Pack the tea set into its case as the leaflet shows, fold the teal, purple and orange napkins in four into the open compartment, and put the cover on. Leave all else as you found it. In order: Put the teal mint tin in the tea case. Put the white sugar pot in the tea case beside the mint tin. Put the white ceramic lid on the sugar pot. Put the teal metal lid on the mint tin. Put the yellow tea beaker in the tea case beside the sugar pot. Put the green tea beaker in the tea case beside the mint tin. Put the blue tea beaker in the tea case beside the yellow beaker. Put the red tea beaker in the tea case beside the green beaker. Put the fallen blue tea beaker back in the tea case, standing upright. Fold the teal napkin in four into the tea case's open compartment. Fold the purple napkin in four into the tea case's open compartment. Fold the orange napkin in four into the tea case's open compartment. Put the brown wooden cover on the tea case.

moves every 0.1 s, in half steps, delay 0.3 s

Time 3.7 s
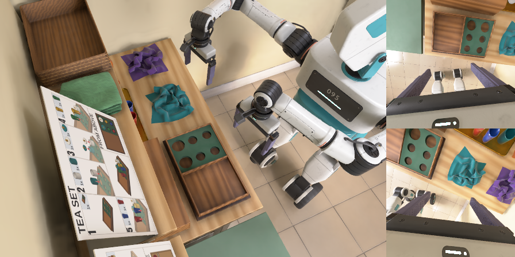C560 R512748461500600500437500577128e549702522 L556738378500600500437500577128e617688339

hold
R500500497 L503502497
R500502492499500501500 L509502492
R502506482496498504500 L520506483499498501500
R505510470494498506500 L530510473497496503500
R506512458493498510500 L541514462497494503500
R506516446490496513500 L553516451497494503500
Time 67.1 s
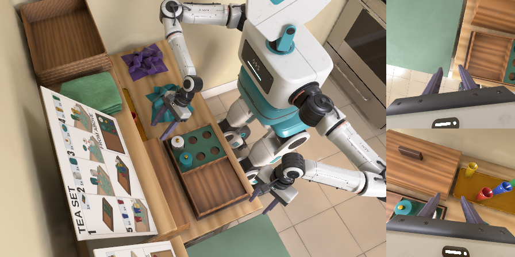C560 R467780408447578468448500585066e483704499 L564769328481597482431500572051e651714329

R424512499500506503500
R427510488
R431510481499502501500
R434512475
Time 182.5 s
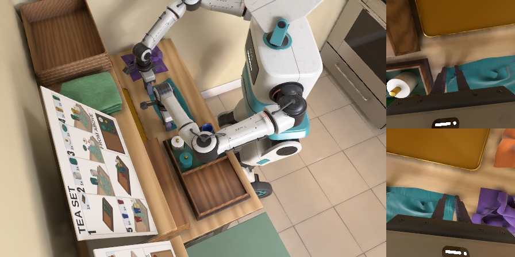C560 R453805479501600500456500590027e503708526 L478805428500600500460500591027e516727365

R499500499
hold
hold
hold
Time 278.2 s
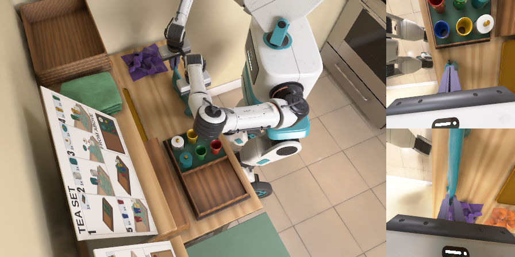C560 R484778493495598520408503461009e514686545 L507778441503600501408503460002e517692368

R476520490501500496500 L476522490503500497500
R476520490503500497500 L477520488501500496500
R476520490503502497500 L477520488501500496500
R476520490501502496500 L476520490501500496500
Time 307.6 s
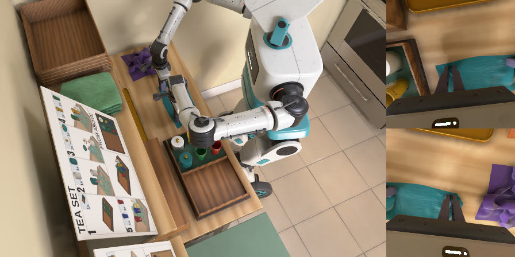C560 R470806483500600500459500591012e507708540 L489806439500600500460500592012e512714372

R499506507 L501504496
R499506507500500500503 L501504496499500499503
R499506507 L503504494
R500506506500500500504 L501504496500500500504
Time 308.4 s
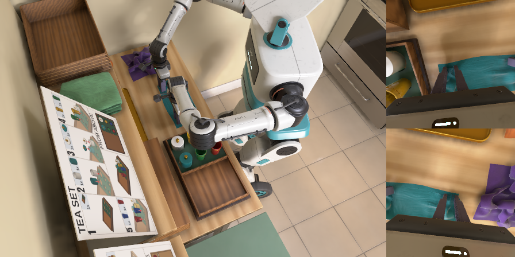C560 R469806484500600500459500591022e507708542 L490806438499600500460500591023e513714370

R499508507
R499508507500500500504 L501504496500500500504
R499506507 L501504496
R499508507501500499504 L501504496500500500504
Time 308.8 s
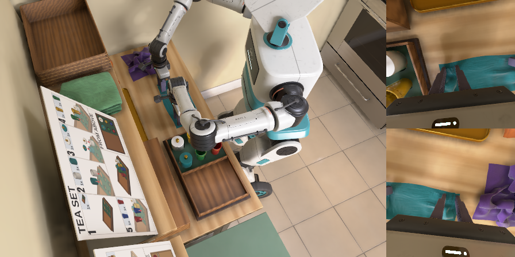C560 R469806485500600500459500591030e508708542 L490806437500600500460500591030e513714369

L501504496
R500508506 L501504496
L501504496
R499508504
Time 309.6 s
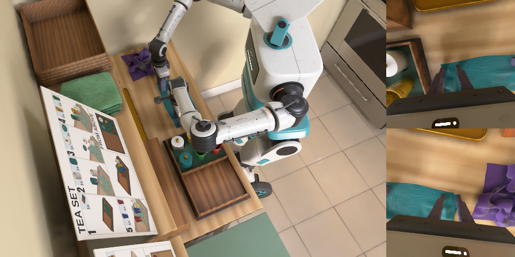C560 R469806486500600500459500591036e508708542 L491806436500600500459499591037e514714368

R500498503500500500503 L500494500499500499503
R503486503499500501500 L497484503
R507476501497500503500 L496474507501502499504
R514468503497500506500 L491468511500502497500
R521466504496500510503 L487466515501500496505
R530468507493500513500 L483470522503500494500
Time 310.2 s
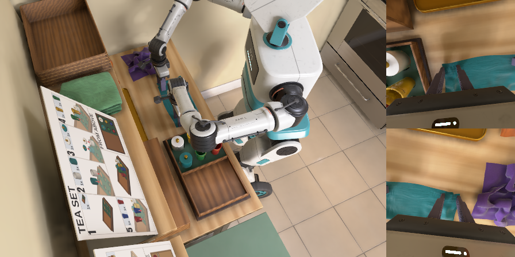C560 R469804486500600500459500591037e508707543 L491804436500600500459500591038e514713368

R537472506494500514500 L480474528503500492500
R541478502494500514500 L480480531504500490500
R544484496494500514503e525480534 L480486531504500490503
R544490488493500513500 L480492531504500493500
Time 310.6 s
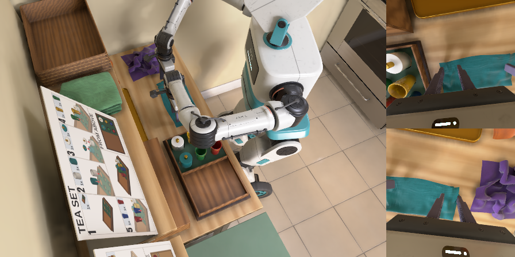C560 R473797487493600497460500591040e512703551 L488797439503600501460500592043e513710371

R544494479493500513500 L483496531504500493500
R544498474494500511500 L483502531503500492500
R543500472496500510500 L484504532503500492500
R540504466496500507500 L486506531503500494500
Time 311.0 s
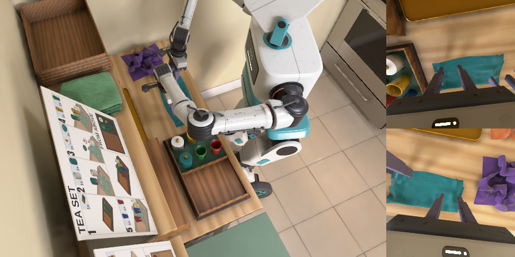C560 R483793486482598492460500591043e518699558 L484794446511599504460501592046e511712378

R537508464497500506500 L488508528504500496500
R533512459499500504500 L488510525503500497500
R527512459e474506459 L491512523501500499500
R523512463e476506459 L494512520501500499500
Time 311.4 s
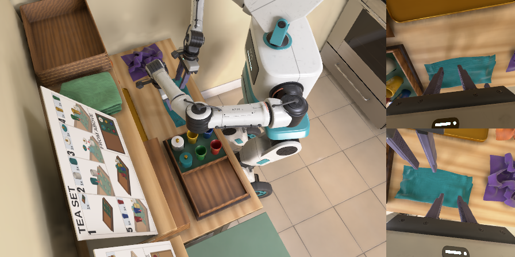C560 R492793480474596488460500592043e517700557 L480794452517598506460501592046e510715387

R517510469e482506470 L493510515
R510508479e488506476 L494506511
R506504489 L499504507
R503502494 L499502501500498500500
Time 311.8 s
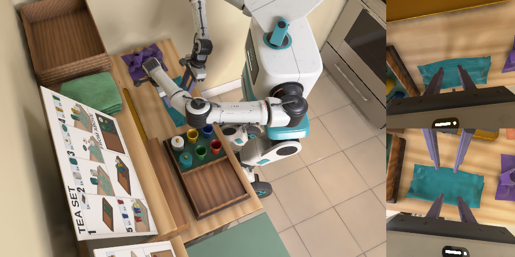C560 R498796472472595488460500592043e511702549 L478797457519598508460501592046e510717393

hold
hold
hold
R500502500 L500502500
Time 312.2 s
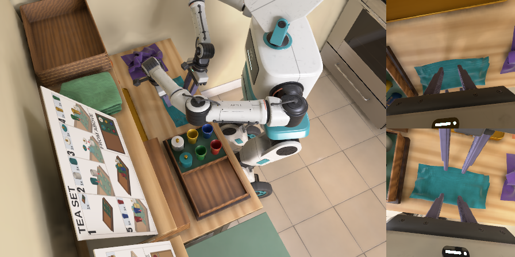C560 R500797469472595488460500592043e510703545 L478798459519598508460501592046e510718395

R500506500 L499506501
R500512500 L499512501501502499500
R500516500 L500516503
R499518499 L499518504500500497500
R500518500 L497518503500500497500
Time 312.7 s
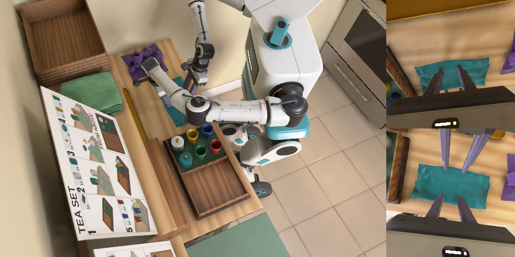C560 R500797468472595488460500592043e509703545 L478798459519598508459500591046e510718395

R500518500499498501500 L499518501503500497500
R500516500 L499516501
R500512500500500500500 L499512501
R500508500 L499508501
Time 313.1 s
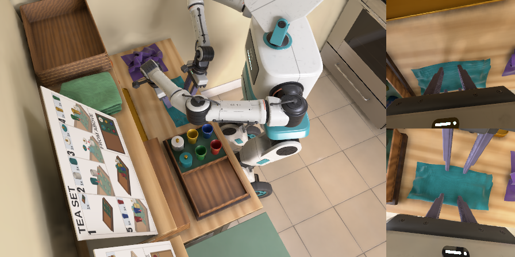C560 R500801468472595488460500592043e509706544 L477802460521597508460501592046e510721397

hold
hold
hold
R500502500 L500502500
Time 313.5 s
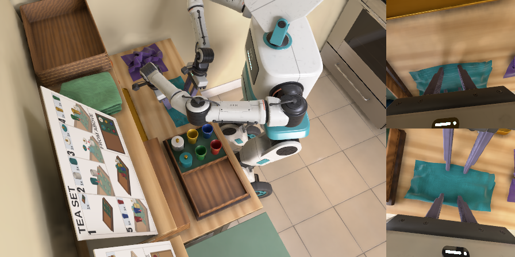C560 R500804468472595487459500591043e509708544 L477805460522597510460500592046e510723398

R500504500 L500504500
R500506500
R500506500 L500502500
R499504499 L500504500
R500504500
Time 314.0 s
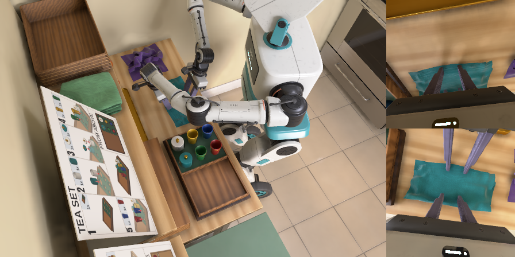C560 R500804468472595487459500591043e509708544 L477805460522597510460500592046e510723398

R500506500 L500506500
hold
L500506500501500499500
hold
R500508500
hold
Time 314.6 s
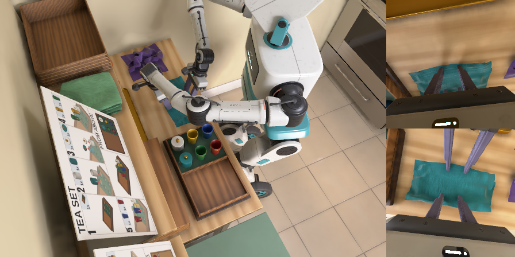C560 R500805468471595487459500591043e508709544 L477805460522597509460500592046e510723398

hold
R500506500500500500496 L500506500500500500496
hold
L500506500500500500496
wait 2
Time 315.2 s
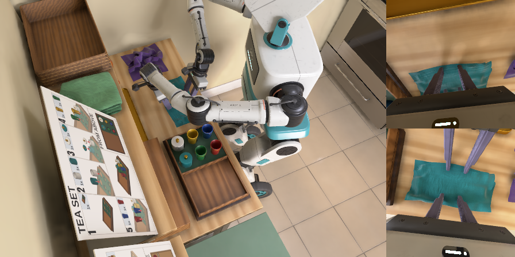C560 R500805468471595487459500591043e508709544 L477805460522597509460500592046e510723399

R500508500
R500508500500500500495 L500506500501500499495
hold
hold
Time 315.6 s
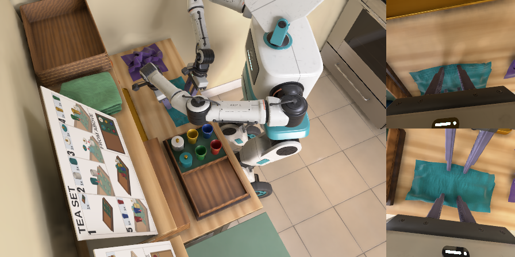C560 R500805468471595487459500591040e508709544 L477805460522597509460500592042e510723399

hold
R500506503500500497495 L500506500500500500495
hold
R499508501
hold
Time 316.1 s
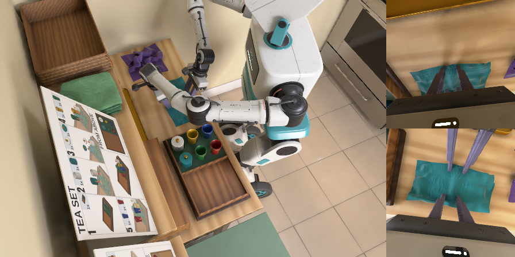C560 R500805468471595487459500591035e508709544 L477805460522597510460500592037e510724399

R501508501500502500496 L500506500500500500495
hold
hold
R501508501
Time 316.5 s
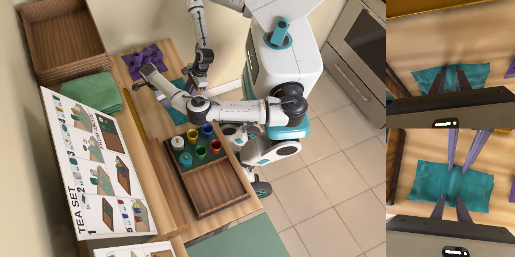C560 R500805468472595487459500591030e509709544 L477805460522597510460500592033e510724399

R501508501501500499495 L500506500500500500495
hold
hold
hold
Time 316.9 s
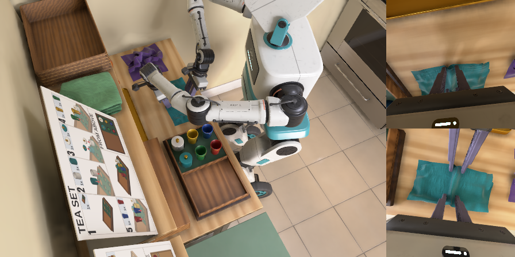C560 R499805468471595487460500591027e508709544 L477805460522597509460500592028e510724399

R501508501499500499495 L499506499500500500495
hold
hold
R501508501501500499500
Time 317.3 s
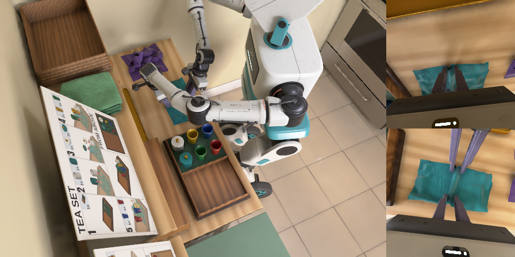C560 R500805468471595487459500591018e508709544 L477805460522597509460500592019e510723399

R501508501501500499495 L499508499500500500495
hold
hold
L499506499
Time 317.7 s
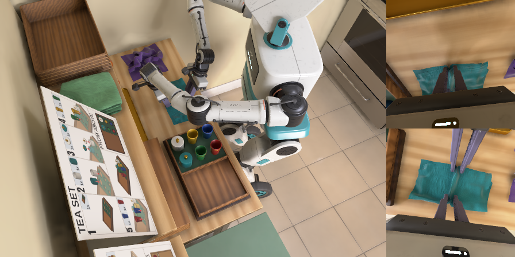C560 R500805468471595487459500591014e508709544 L477805460522597510460500592014e510723399

R500508503501500499495 L499506499500498500496
hold
L500506497500500500500
hold
R501508501499500499497 L499508499500500500497
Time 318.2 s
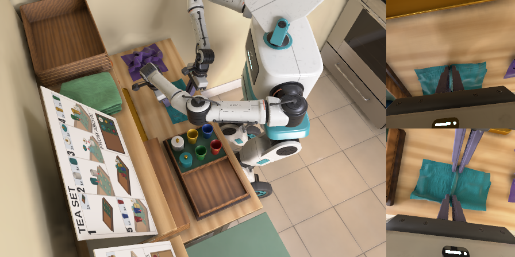C560 R500805468471595487459500591010e508709544 L477805460522597510460500592010e510724399

hold
R501510501
R501510501501500499500 L499506499
R501508501
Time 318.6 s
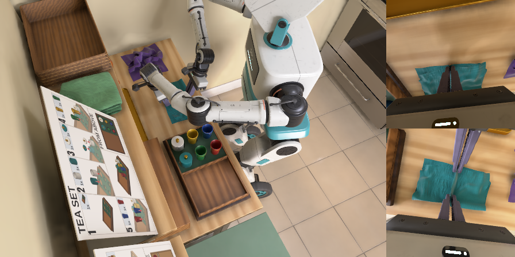C560 R499805468471595487459500591007e509709544 L477805460522597510460500592005e510724398

hold
hold
hold
hold
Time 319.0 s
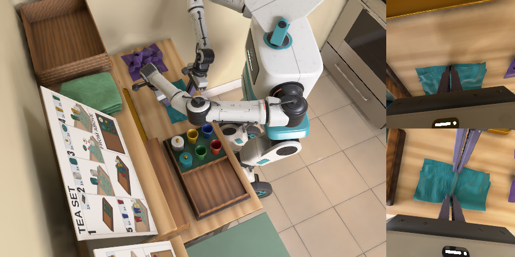C560 R499805468471595487459500591007e508709544 L477805460522597510460500592005e510724398

hold
hold
hold
hold
hold
hold
hold
hold
L499508499
hold
L499506499
hold
hold
hold
hold
hold
hold
hold
hold
hold
hold
hold
L499508499
hold
L500506500
hold
hold
hold
hold
hold
hold
hold
hold
hold
hold
hold
hold
hold
L499508499
hold
L499506499
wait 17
R500504500 L499504499
R500500500 L499500499
R500494500 L499494499500500500495
R497486500 L497486497
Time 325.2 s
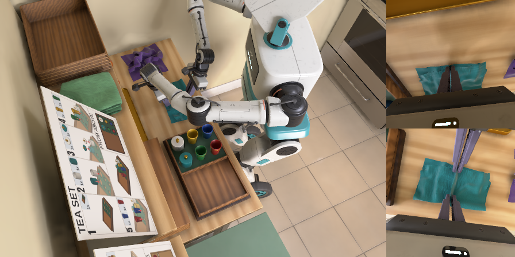C560 R499805468471595487459500591007e508709544 L477805460522597510460500592005e510724398

R496478499 L496478499
R496474499500500500495 L496474499
R496474499 L497472500
R496474499 L497472500
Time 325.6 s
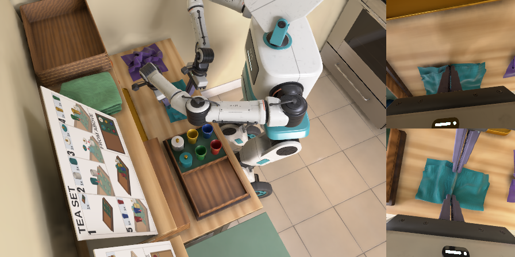C560 R499803468471595487459500591004e509708545 L477804460522597510460500592003e510723398

R496472499 L496474499
R496474499 L496474499
R497476497 L497476497
R496480499 L499480499
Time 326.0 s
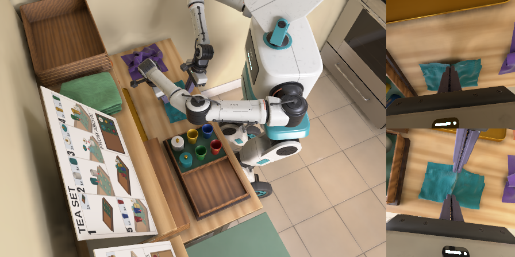C560 R498797468471595487459500591002e509704545 L476798460522597510460500592003e510720397

R497486500 L499486499
R497492500 L497492500
R499496499
hold
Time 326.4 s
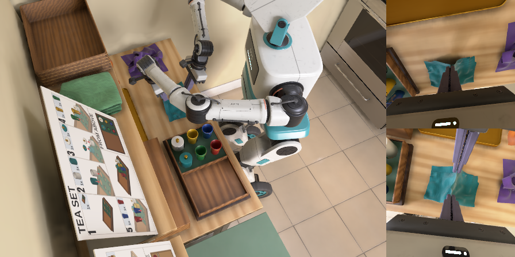C560 R498792467471595487459500591002e510701546 L475793459522597510460500592003e510717397

hold
hold
hold
R500496500e501488499 L500496500
